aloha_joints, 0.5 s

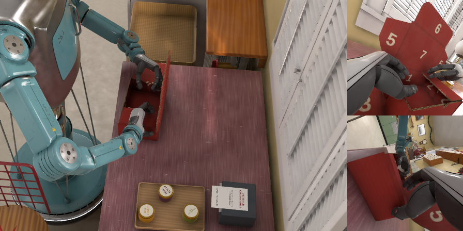R joints 55 49 -101 93 9 19 8, 411 -99 845, 48 43 -77, -18 90 39, 60, tips 15 12 125, 21 86 126, 4 87 125. L joints -4 15 -16 80 119 -41 -43, 379 63 840, 0 -96 -26, -98 5 -18, 31, tips 20 -26 124, 21 -72 125, 4 -72 125. Torso joints 379. Base. Camera 513 -1057 2224, -1 59 -81, 99 11 6
[-0.062, 0.264, -0.279, 1.403, 2.073, -0.723, -0.751, 0.32, 0.020, -0.026, 0.124, 0.021, -0.072, 0.125, 0.004, -0.072, 0.125, 0.968, 0.850, -1.755, 1.623, 0.150, 0.332, 0.131, 0.62, 0.015, 0.012, 0.125, 0.021, 0.086, 0.126, 0.004, 0.087, 0.125, 0.379, 0.000, 0.000, 0.000]

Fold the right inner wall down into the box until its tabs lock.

[-0.066, 0.253, -0.269, 1.380, 2.084, -0.741, -0.775, 0.41, 0.015, -0.019, 0.124, 0.021, -0.075, 0.125, 0.004, -0.075, 0.125, 0.901, 0.821, -1.698, 1.775, 0.133, -0.171, 0.071, 0.49, 0.015, 0.019, 0.124, 0.021, 0.080, 0.125, 0.004, 0.080, 0.124, 0.379, 0.000, 0.000, 0.000]
